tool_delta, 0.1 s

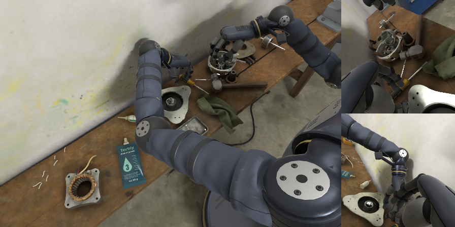R 146 580 584, -46 86 -20, -89 -46 7, 10, tips 15 34 125, 24 60 126, 7 59 126, -10 40 66, -22 39 60. L 23 710 602, 6 100 -2, -82 4 -57, 26, tips 16 -26 124, 23 -67 125, 6 -67 125, -10 -42 64, -22 -40 56. Base. Camera 783, -3 85 53, 100 3 0

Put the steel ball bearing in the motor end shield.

R500500500500500500501t500499500i499500500m500500500r500500500l500500500 L512526500499498517499t500500500i500500500m500500500r500501502l500500501 B500500500
